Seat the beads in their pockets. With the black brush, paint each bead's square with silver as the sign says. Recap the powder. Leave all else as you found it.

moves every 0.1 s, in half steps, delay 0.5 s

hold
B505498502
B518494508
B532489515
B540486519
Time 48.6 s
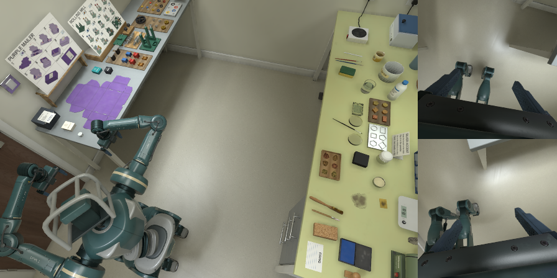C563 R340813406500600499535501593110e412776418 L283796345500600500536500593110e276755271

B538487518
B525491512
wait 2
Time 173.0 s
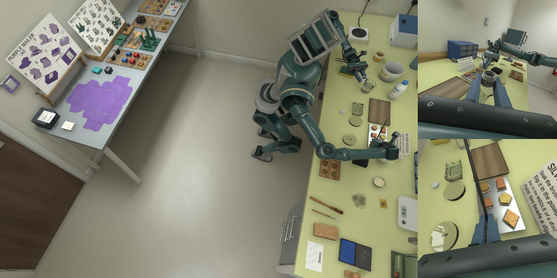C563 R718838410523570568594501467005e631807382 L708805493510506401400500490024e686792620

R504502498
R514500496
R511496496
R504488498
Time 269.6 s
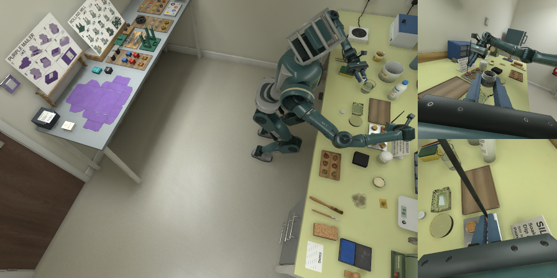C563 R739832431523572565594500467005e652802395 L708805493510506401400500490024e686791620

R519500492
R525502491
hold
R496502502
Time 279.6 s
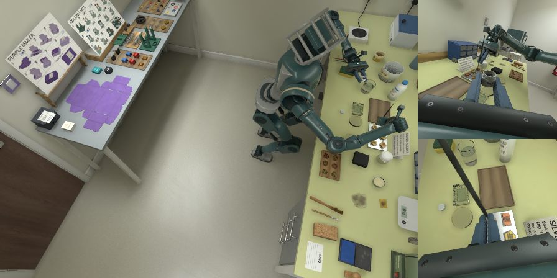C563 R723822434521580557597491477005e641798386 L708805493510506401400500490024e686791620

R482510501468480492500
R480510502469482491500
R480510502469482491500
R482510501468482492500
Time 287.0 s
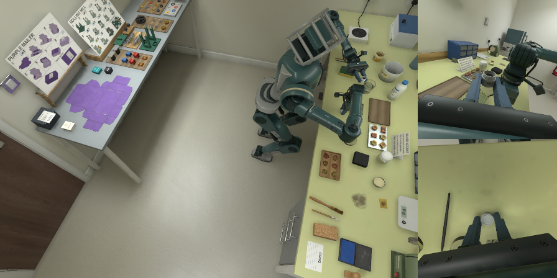C563 R688850469500600500514500599027e659792400 L708805493510506401400500490024e686791620

R499420502500478500500
R502404504500470500500
R505402509500466500500
R510412516499464502500
R514420521499462502500
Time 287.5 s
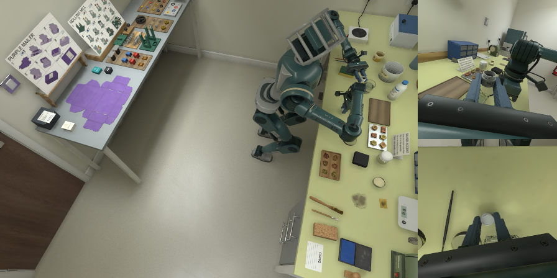C563 R688843469500600500508500600027e659789400 L708805492510506401400500490024e686791620

R517428524500462500500e511442532
R519432525500464500500e505436529
R519430525500462500500e503434535
R519432525500462500500e501440537
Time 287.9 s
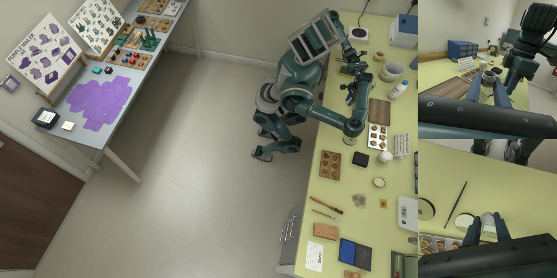C563 R690822471500600500483500599027e660779403 L708805492510506401400500490024e686791620

R520434526500462500500e499442537
R520438529500462500500e500450541
R525454536498462499500e504458547
R533474542498462499500e510472552
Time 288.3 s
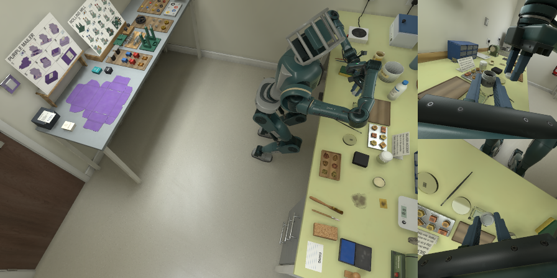C563 R693807477499600500456500590027e662766410 L708806492510506401400500490024e686791620

R537494547500466500500e519492553
R537506547500470500500
R527508534501478498500
R515506522501486498500
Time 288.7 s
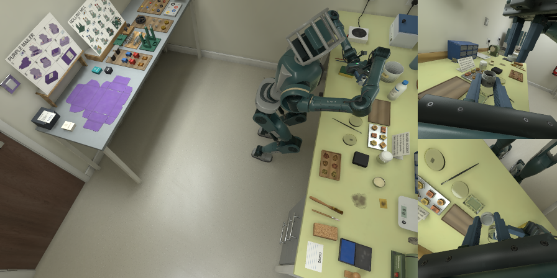C563 R698794483499600500432500573027e662755420 L708805492510506401400500490024e686791620

R507504511
R503502502500498500500
hold
hold
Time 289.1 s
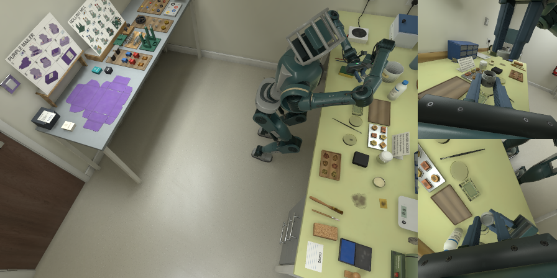C563 R706794493499600500417500556027e666754431 L708806493510506401400500490024e686791620

R503510505
R507522511
R508528512
R508526509
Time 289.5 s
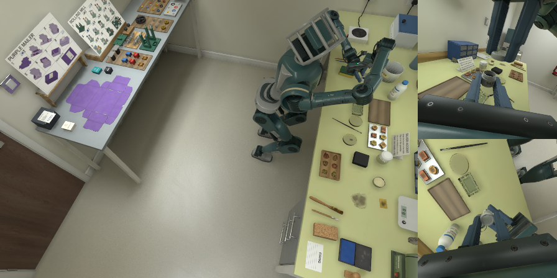C563 R707794494500600500416500554027e667755432 L708805492510506401400500490024e686791620

R503522505
R502516501
R500508500
hold
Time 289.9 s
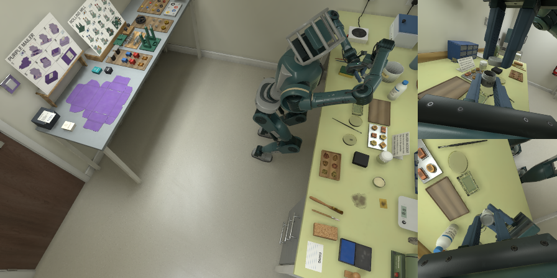C563 R708798496500600500416500554027e668757433 L708805493510506401400500490024e686791620

R500502500
hold
R500502500500504500500
R500502500500524500500
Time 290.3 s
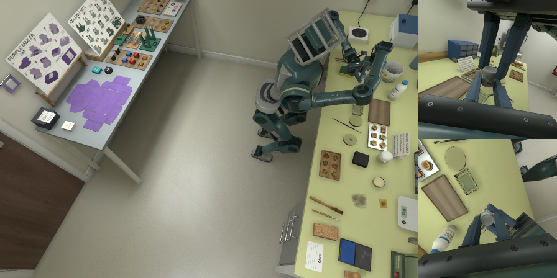C563 R708801496500600500416500554027e669758433 L708806493510506401400500490024e686791620

R498502499500550500500
R498502499500572500500
R500502500500586500500
R501504498500594500500
R500504500502596501500
R498502499503594500500
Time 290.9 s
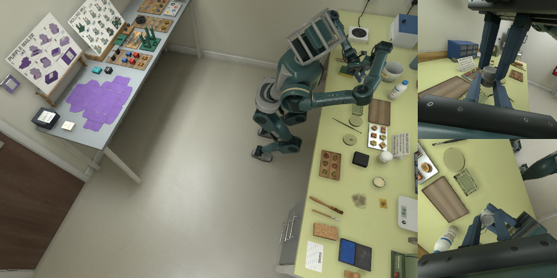C563 R708801496500600500423500564027e669757433 L708806492510506401400500490024e686791620

R498502499500594500500
R498502499500596500500
R500502500500596500500
R500504500502594501500
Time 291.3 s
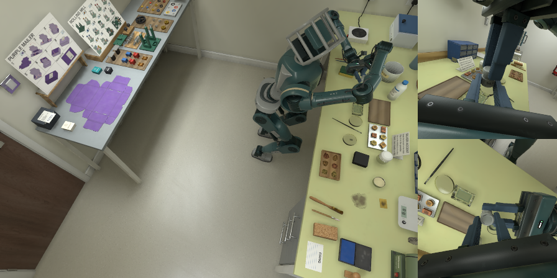C563 R708801496500600500477500597027e667754434 L708806492510506401400500490024e686791620

R500504500502594501500
R500500500501594498500
R499500502501594498500
R499502502500584500500
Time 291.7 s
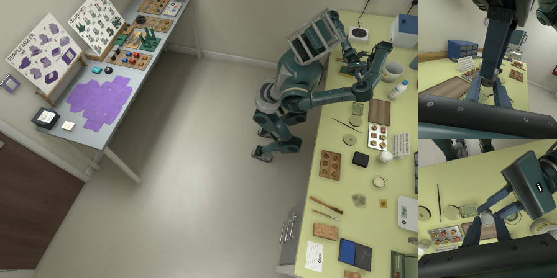C563 R708801496500600500546500589027e665750434 L708806492509506401400500491024e686791620

R500504500500572500500
R500504500500552500500
R498500499500526500500
R500500500
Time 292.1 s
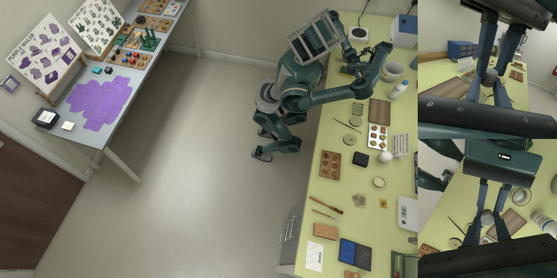C563 R708802496500600500593499537027e663746436 L708805493510505401400500490024e686791620

hold
hold
R499500502500500500510
R499500502500500500508
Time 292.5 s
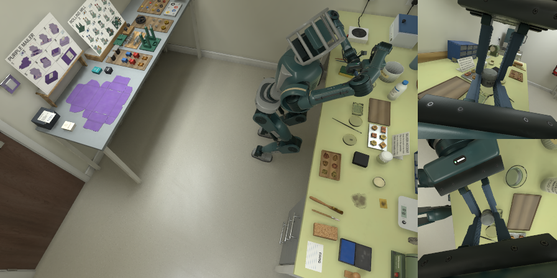C563 R708802496500600500600500491027e662744437 L708806492509506401400500491024e686791620

hold
hold
R501500498500488500500
R501500498500464500500
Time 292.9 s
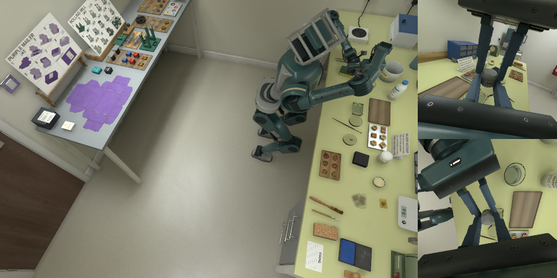C563 R708802496500600500599500490030e662744437 L708805492510506401400500490024e686791620

R500500500500438500500
R500500500499416502500
R500500500499404502500
R500500500500400500500
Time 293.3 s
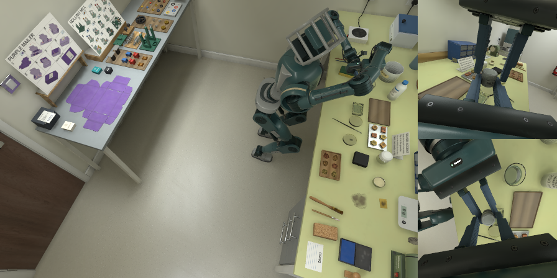C563 R708802496500600500600500493035e662744437 L708805493510506401400500490024e686791620

R498500499500400500500
R498500499497400500500
R500500500497398500500
R502500501500398500500
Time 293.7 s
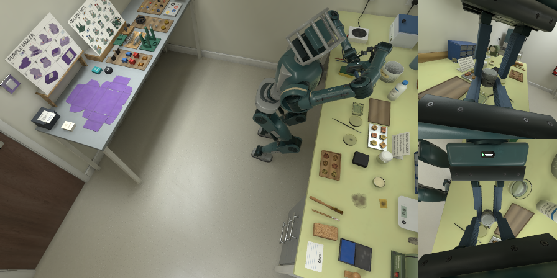C563 R708802496500600500587500550035e664748435 L708805493510506401400500490024e686791620

R501500498500398500500
R501500498499398502500
R500500500497398500500
R499500502500400500500
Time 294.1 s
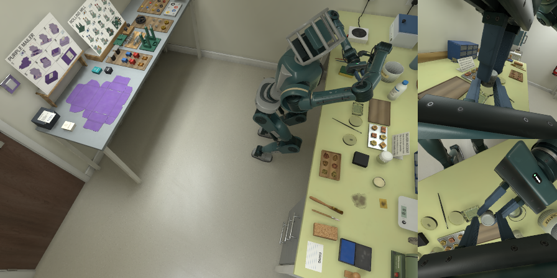C563 R708802496500600499528501596035e667753434 L708805493510506401400500490024e686791620

R500500500500398500500
R501500498499400502500
R500500500497400500500
R499500502498398499500
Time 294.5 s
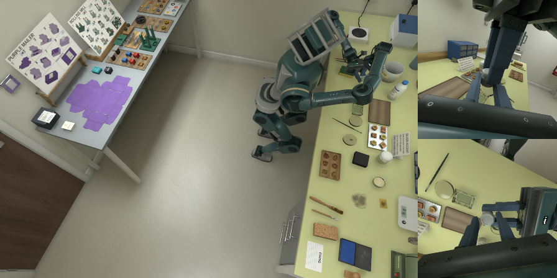C563 R708802496500600499454501589035e669757433 L708805493510506401400500490024e686791620

R500500500499400502500
R500500500499400502500
R500500500499398502500e496490499
R500500500499398502500
